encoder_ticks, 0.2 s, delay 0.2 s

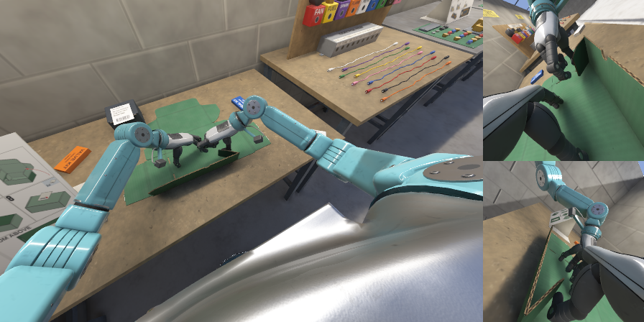R joints 41 31 -33 92 80 -67 -49, 511 -113 48, 7 25 -96, 25 93 26, 29, tips 16 17 107, 16 77 107, 6 44 74. L joints 57 5 -47 65 56 -65 -34, 566 -29 15, 2 -3 -100, -35 94 -3, 96, tips 17 9 122, 21 -106 124, 4 -105 126. Torso joints 260. Base. Head -28 56. Camera 147 -33 523, 49 -26 -83, -47 -88 0
2516,2402,1676,3097,2958,1290,1492,29,16,17,107,16,77,107,6,44,74,2701,2100,1513,2790,2684,1311,1666,96,17,9,122,21,-106,124,4,-105,126,260,0,0,2048,1730,2686

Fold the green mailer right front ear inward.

2507,2393,1652,3120,2945,1282,1490,30,16,16,107,16,78,107,6,44,74,2697,2096,1507,2760,2687,1313,1646,85,11,7,123,21,-106,124,5,-95,128,259,0,0,2048,1730,2686
